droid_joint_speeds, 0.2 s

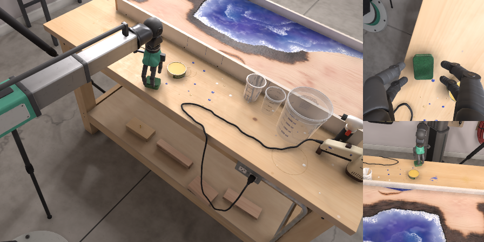R joints -41 163 192 0 -90 -27, 682 545 973, 0 0 -100, 37 93 0, 73, tips 18 -45 146, 18 44 147, -18 44 147, -18 -44 147. Torso joints 889. Camera 616 -393 1870, 14 60 -79, 99 -12 9

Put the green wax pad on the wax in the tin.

[0.00, 0.000, 0.000, 0.00, 0.00, 0.00, 0.42, 0.000, 0.000, 0.000, 0.000, 0.000, 0.000, 0.000, 0.000, 0.000, 0.000, 0.000, 0.000, -0.080]
